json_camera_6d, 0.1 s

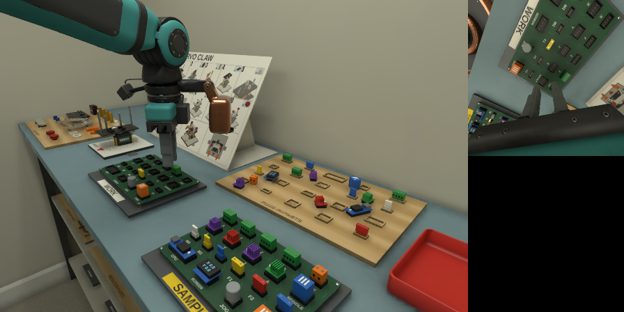R -133 4 612, 0 92 38, 4 -38 92, 22. Camera 313, 0 -93 -38
{"arm": {"position": [-0.133, 0.004, 0.612], "rotation": [-0.999, -0.018, 0.032, 0.036, -0.380, 0.924], "gripper": 0.022}}

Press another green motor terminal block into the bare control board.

{"arm": {"position": [-0.068, -0.002, 0.622], "rotation": [-0.978, -0.075, 0.196, 0.209, -0.370, 0.905], "gripper": 0.022}}
